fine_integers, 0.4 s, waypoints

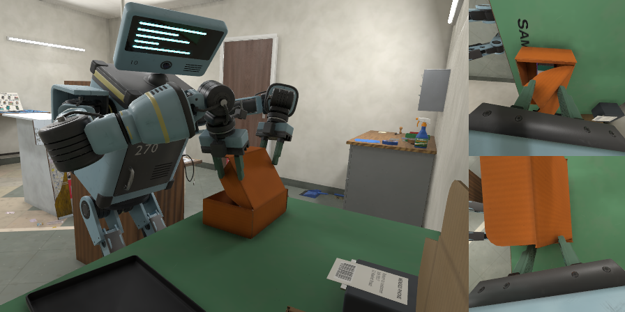R 522 -107 160, -3 38 -93, 97 22 6, 45. L 505 117 161, 3 -38 -93, 99 -8 6, 45. Base. Camera 961 -710 358, -57 80 -20, 81 59 4
52209,-10652,15998,-17699,-22369,-4118,4496,50476,11664,16060,20838,18972,-3442,4493,0,0,0

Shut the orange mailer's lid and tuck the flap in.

51751,-10683,15184,-17694,-22350,-4088,4443,49885,11618,15244,20865,18976,-3478,4428,-6,1,-2
